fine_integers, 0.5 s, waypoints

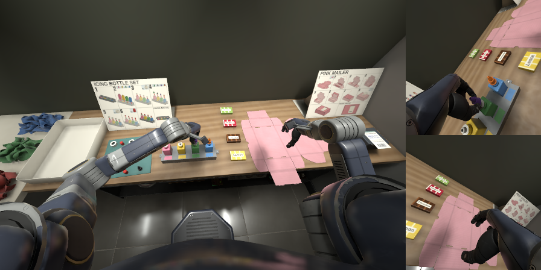R 410 -402 217, 0 0 -100, 97 -26 0, 68, tips 15 5 125, 24 88 125, 6 89 125, -10 41 66, -21 39 60. L 474 5 146, 0 0 -100, -89 46 0, 4, tips 15 -34 124, 15 -61 125, 7 -45 62, -10 -43 56, -22 -42 51. Base. Camera 105 -7 711, 57 -4 -82, -7 -100 0
41009,-40216,21669,24894,19139,21,6805,1474,535,12458,2372,8808,12502,624,8873,12513,-1038,4060,6583,-2124,3866,6002,47367,504,14638,-16300,26856,36,439,1513,-3354,12402,1542,-6087,12548,698,-4499,6235,-1042,-4255,5562,-2200,-4199,5085,0,0,0

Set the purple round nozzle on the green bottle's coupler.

40987,-40197,21690,24890,19134,16,6795,1485,566,12448,2379,8855,12501,628,8864,12510,-1045,4056,6592,-2089,3870,6006,47312,759,14514,-16302,26861,21,0,1602,-4413,12075,1713,-5022,12178,695,-4500,6225,-1064,-4281,5532,-2128,-4117,5150,-1,18,2
